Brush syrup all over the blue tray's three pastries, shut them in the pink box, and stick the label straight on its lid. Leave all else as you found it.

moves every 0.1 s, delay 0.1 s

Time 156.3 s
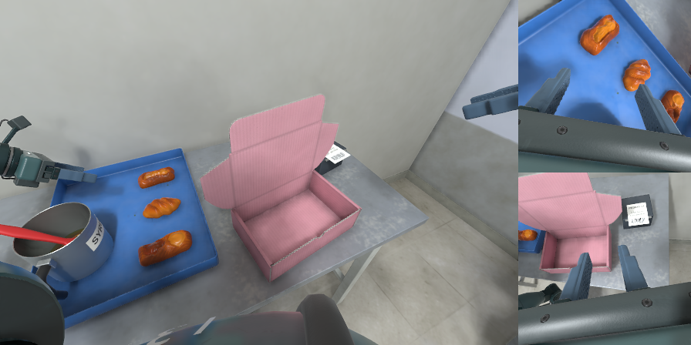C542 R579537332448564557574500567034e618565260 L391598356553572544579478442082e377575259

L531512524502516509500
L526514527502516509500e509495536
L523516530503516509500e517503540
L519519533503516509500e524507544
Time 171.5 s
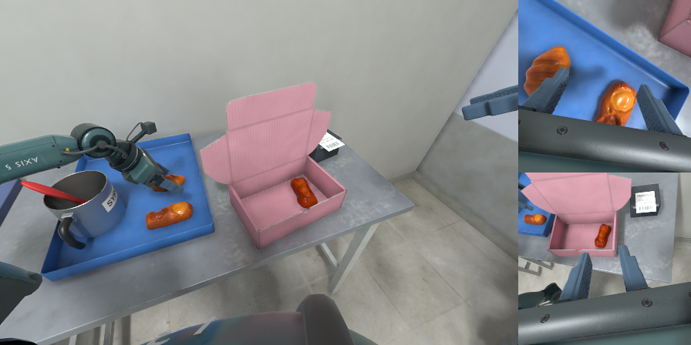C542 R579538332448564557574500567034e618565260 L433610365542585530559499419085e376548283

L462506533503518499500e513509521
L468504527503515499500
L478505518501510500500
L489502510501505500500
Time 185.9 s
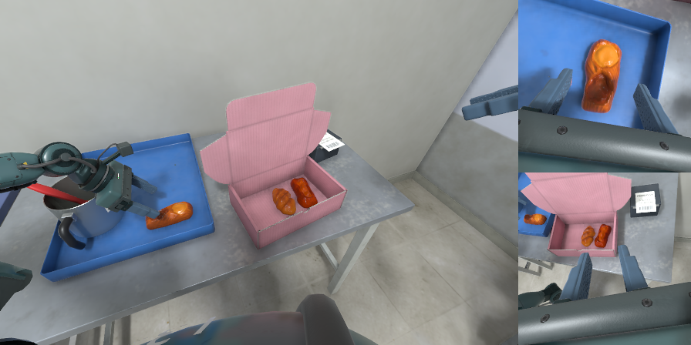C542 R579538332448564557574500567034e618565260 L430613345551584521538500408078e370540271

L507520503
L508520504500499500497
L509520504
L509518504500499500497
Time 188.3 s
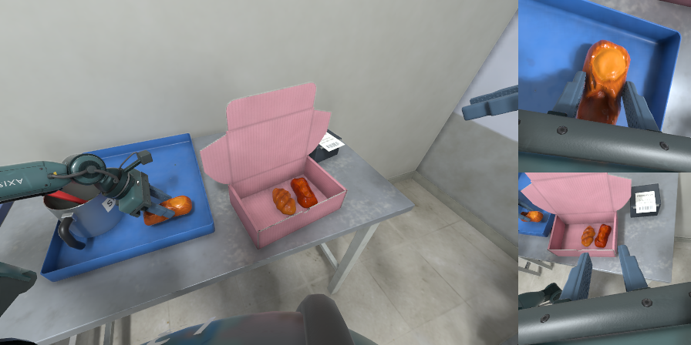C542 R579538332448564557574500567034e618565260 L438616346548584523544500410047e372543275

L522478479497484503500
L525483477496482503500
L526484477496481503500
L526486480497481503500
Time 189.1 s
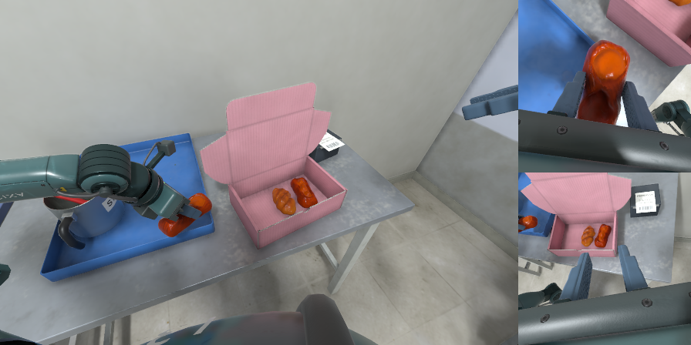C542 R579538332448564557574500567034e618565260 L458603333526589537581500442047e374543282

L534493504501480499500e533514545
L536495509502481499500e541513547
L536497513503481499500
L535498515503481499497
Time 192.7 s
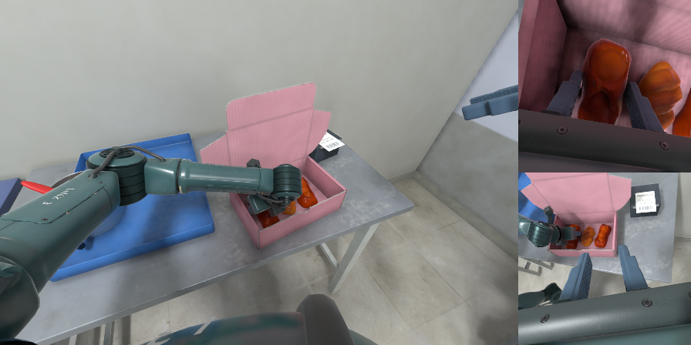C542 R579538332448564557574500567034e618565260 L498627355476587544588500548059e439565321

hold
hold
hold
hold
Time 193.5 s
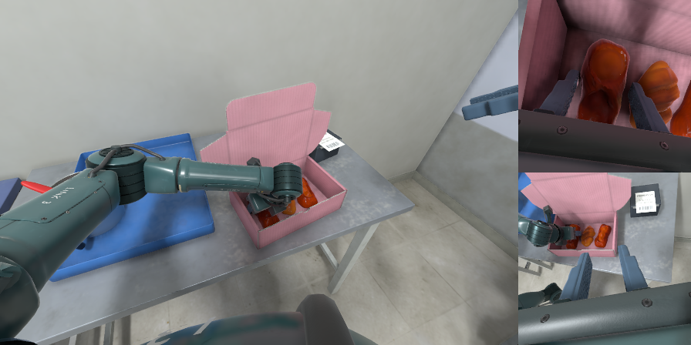C542 R579538332448564557574500567034e618565260 L498623355476587544588500548063e438563321

L501457497500501500471e496479506
L499452496501505500500e491475506
L497452494502510500500e487474505
L495455493503514500500
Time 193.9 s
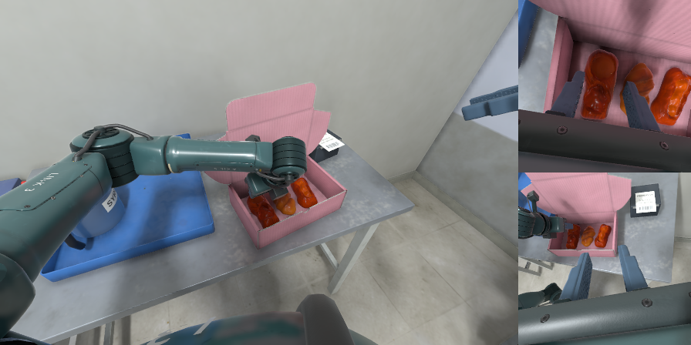C542 R579538332448564557574500567034e618565260 L498606353478586546590499544045e436556323

L494459493503517500500
L492462493503519500500
L492464494503519499500
L491466494504519499500
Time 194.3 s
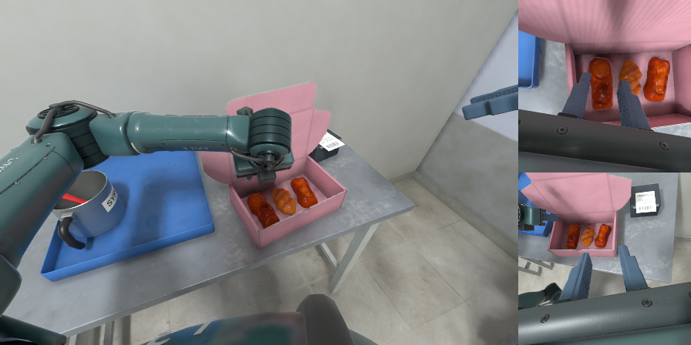C542 R579538332448564557574500567034e618565260 L496589350491584553598498520034e427547323

L490469495504519499500
L488471496504519499500
L487473497504519499500
L486476498504519498500
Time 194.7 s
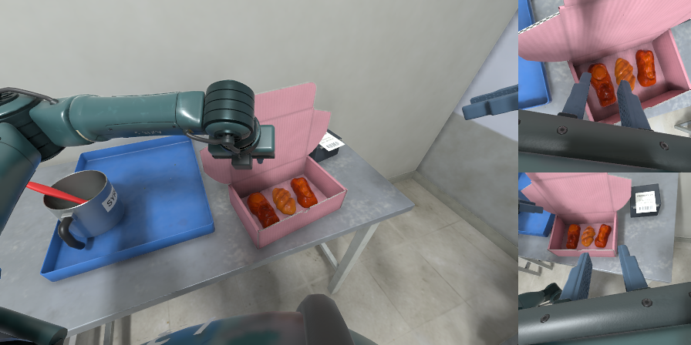C542 R579538332448564557574500567034e618565260 L491576348508581558600496492034e414541320

L485478498504519498500
L483479499504518498500
L483479499505518498500
Re500499500 L484480500505519498500e465494471
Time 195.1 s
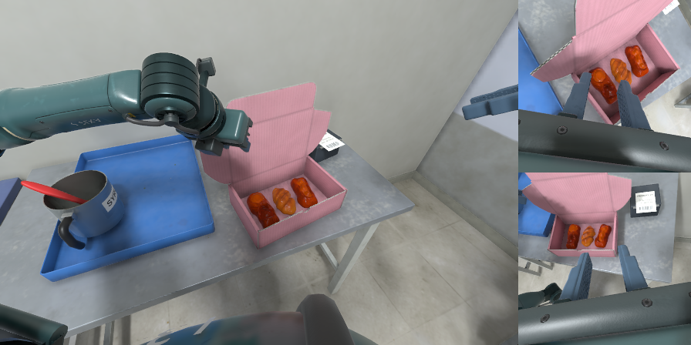C542 R579538332448564557574500567034e618565260 L485567347526578558594494466034e399538311

L485480501504519498500
L485479503504519498500
L486479504504519498500
L488479505505519497500
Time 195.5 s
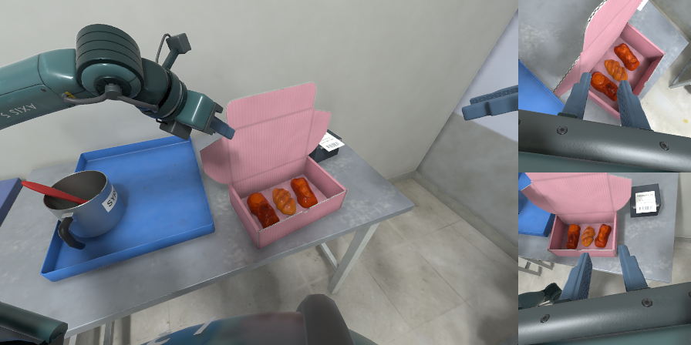C542 R579538332448564557574500567034e618565260 L479559348544573552581494441034e386537299

L489478507505519497500
L490478509505518498500
L491478510505518498500
L492478511505519498500
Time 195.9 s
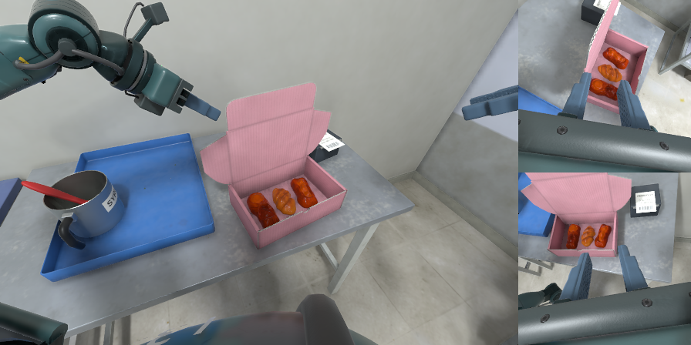C542 R579538332448564557574500567034e618565260 L474549351559568543562496421034e380536292

L493478512505519498500
L495482511504515499500
L496488508503511499500
L498493504501506500500
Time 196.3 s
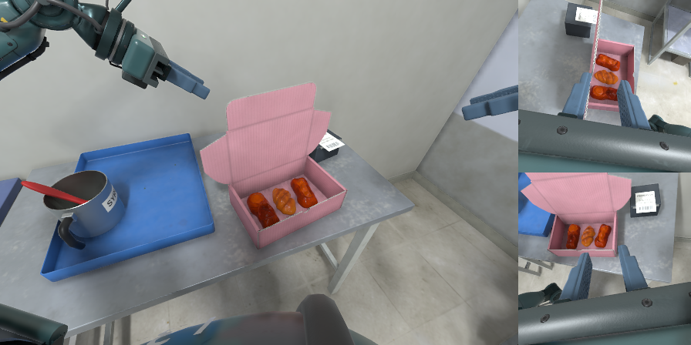C542 R579538332448564557574500567034e618565260 L471541356571564530540500408034e381536293

hold
hold
hold
hold
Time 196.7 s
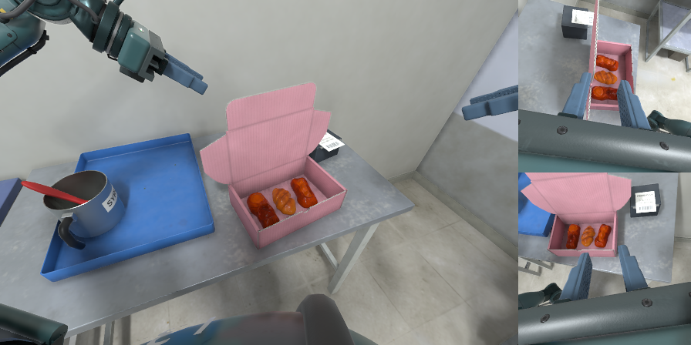C542 R579538332448564557574500567034e618565260 L471540356571564529538500407034e382536294

B500498502
B501495506
B501491511
B501487516
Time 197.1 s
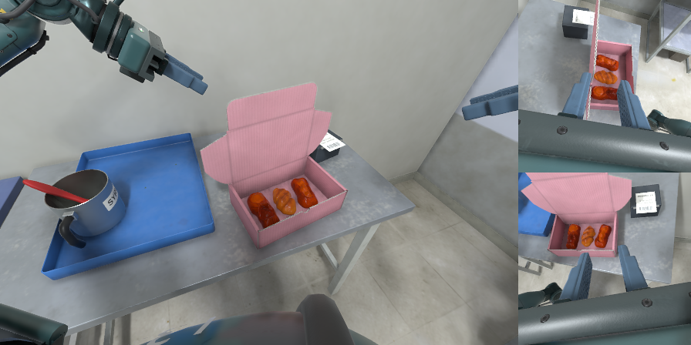C542 R579538332448564557574500567034e618565259 L471540356571564529538500407034e382536295

B502483520
B502480524
B503477528
B503473532
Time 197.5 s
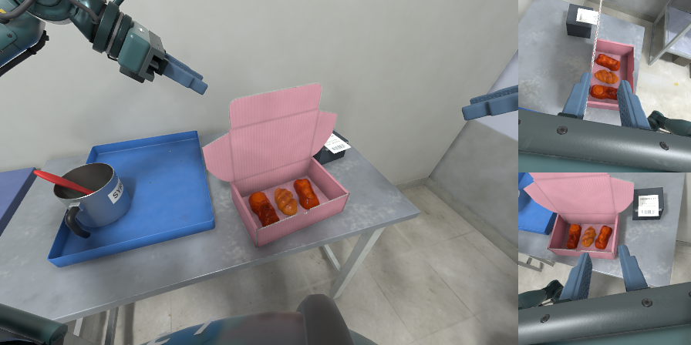C542 R579538332448564557574500567034e617565259 L471540356571564529538500407034e381536295

B504470536
B504468539
B504466541
B504464543
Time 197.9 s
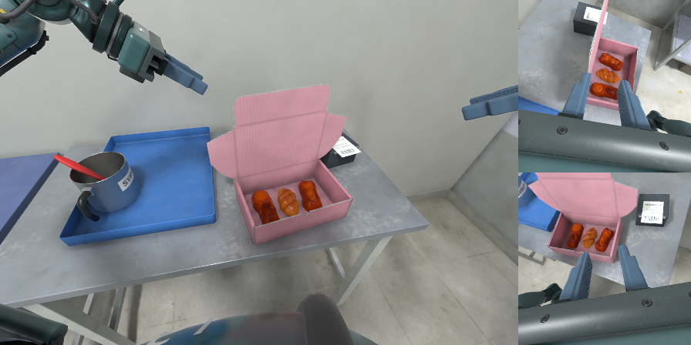C542 R579538332448564557574500567034e618565260 L471540356571564529538500407034e382536294

B505462545
B505461547
B505461548
B506460548
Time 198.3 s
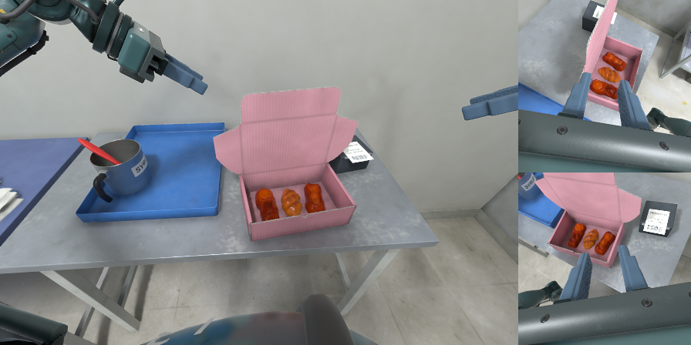C542 R579538332448564557574500567034e617565258 L471540356571564529538500407034e381536297

B506460548
B505460548
B505461547
B505462546
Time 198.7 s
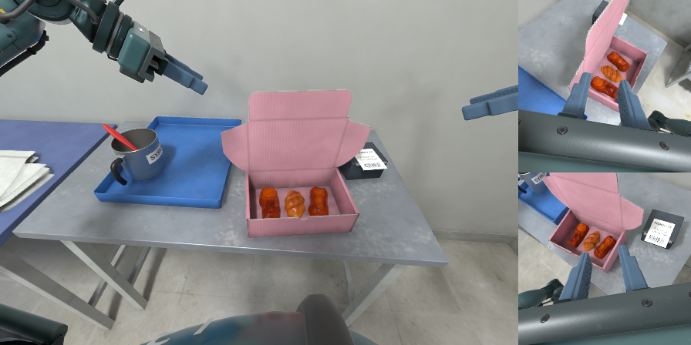C542 R579538332448564557574500567034e618565260 L471540356571564529538500407034e382536294

B505463544
B504465542
B504468539
B504470537
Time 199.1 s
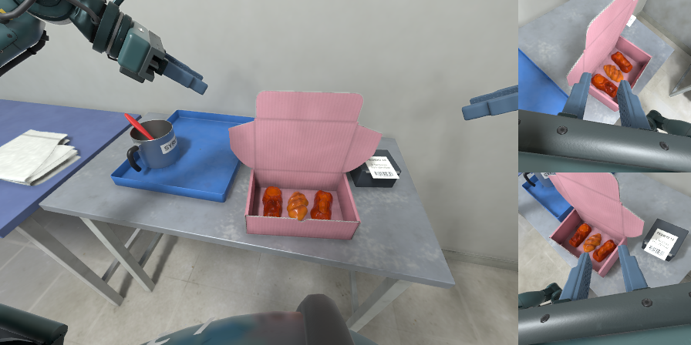C542 R579538332448564557574500567034e617565258 L471540356571564529538500407034e381536296

B504472534
B503475530
B502479525
B502482521
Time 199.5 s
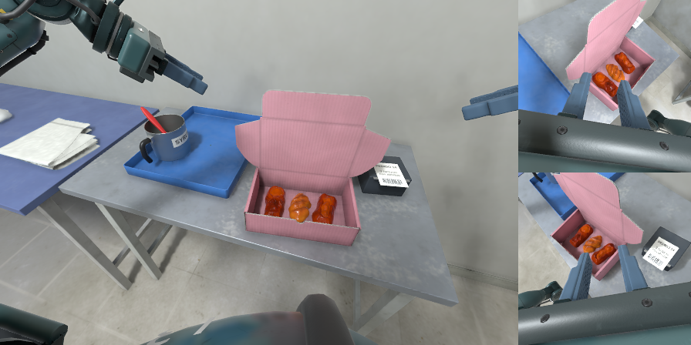C542 R579538332448564557574500567034e617565259 L471540356571565529538500407034e381536295

B501486518
B501489513
B501493508
hold
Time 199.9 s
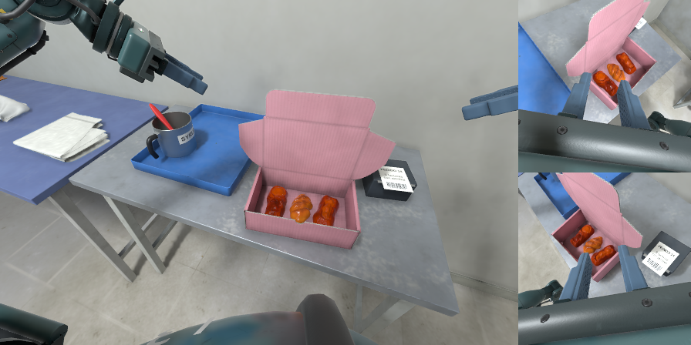C542 R579538332448564557574500567034e618565260 L471540356571564529538500407034e381536295

hold
hold
hold
hold
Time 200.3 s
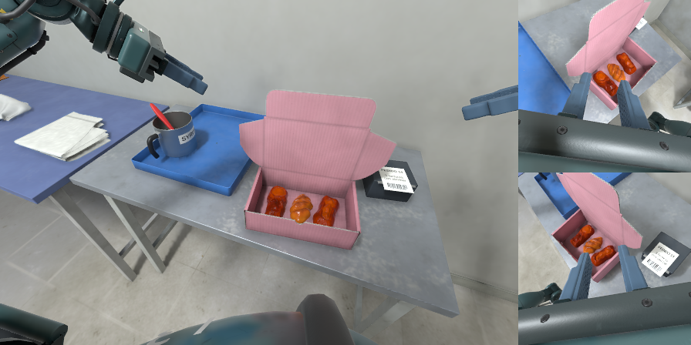C542 R579538332448564557574500567034e618565260 L471540356571564529538500407034e382536294

hold
R500504500e500504500 L500504500e500504500
R500511500e500511500 L500511500e500511500
R500518500e500518500 L500519500e500518500
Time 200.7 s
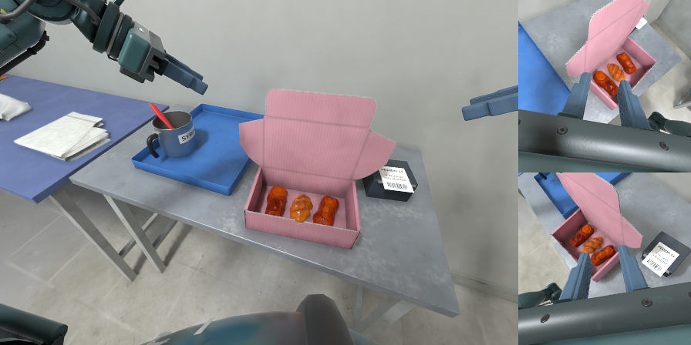C542 R579538332448564557574500567034e618565260 L471540356571564529538500407034e382536294

R500524500e500523498 L500525500e499522499
R500526500e500524497 L500526500e499522499
R500524500e500522498 L500523500e499521499
R500520500e500520500 L500520500e500520500
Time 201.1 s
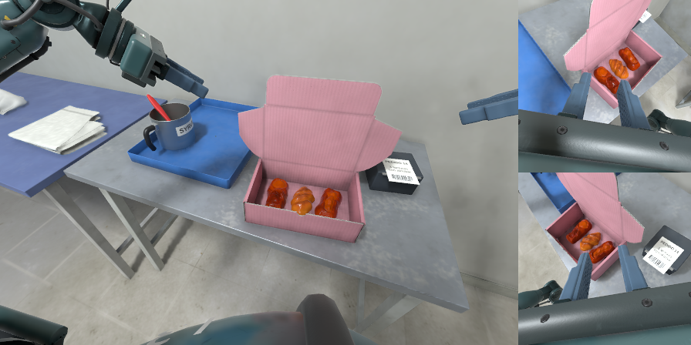C542 R579540332448564557574500567034e618565259 L471542356571564529538500407034e381536294

R500519500e500519501 L500519500e500520500
R500519500e500520501 L500519500e500520500
R500520500e500520501 L500520500e500521500
R500521500e500521500 L500521500e500521500
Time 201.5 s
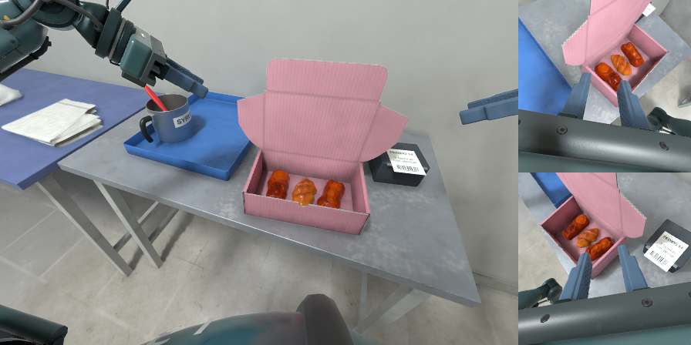C542 R579539332448564557574500567034e618565259 L471542356571564529538500407034e381536294

R500518500e500519502 L500518500e501520501
R500510500e500513504 L500510500e502515502
L500503500
hold
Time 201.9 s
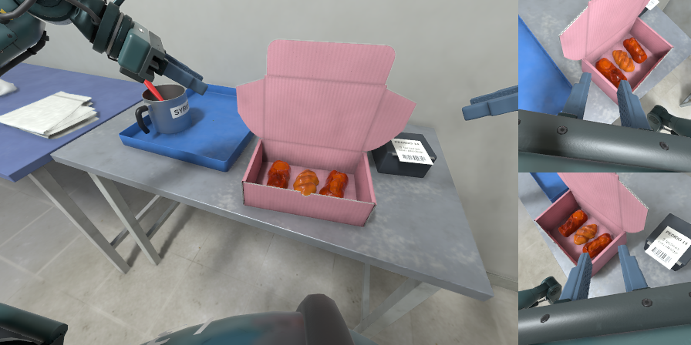C542 R579537332448564557574500567034e618565260 L471540356571565529538500407034e382536294

hold
hold
R500501500
R500502503499499499500 L503499503500502499500
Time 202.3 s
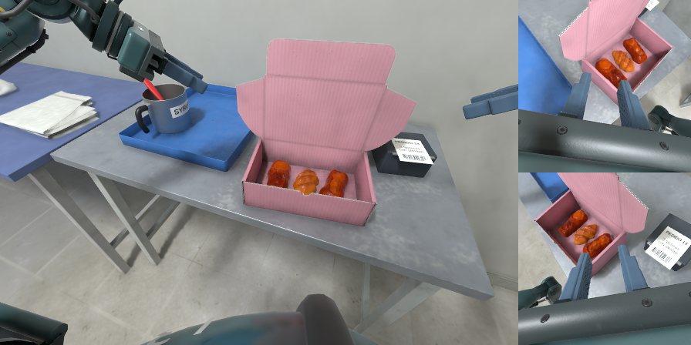C542 R579537332448564557574500567034e618565260 L471540356571565529538500407034e382536294

R500503509498496497500 L509497507500505497500
R500505519496493494500e499482512 L516495514500509495500
R502508528494490492500e497473519 L523493521500513493500
R504509534493488490500e494467524 L525490525501515491500
